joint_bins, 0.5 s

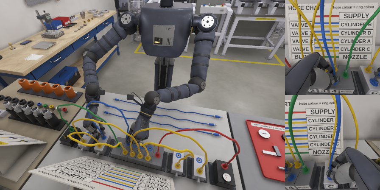R joints 44 46 -54 90 39 -38 76, 660 -208 88, 26 56 -79, 94 -33 7, 0, tips 17 39 124, 17 55 126, 7 45 63, -10 43 56, -22 42 51. L joints 41 3 -46 78 5 -58 80, 663 -71 88, 24 -54 -80, -95 -31 -7, 0, tips 17 -39 124, 16 -53 126, 6 -45 63, -10 -43 56, -22 -41 51. Torso joints 765. Base. Camera 940 94 674, -69 -20 -70, -24 97 -4

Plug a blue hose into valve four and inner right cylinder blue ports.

127 143 132 145 135 123 129 10 126 103 135 124 156 137 128 127 134 128 127 133 128 126 133 124 139 132 154 133 113 125 9 126 151 134 123 101 136 128 129 134 128 129 135 128 130 134 128 128 128 128
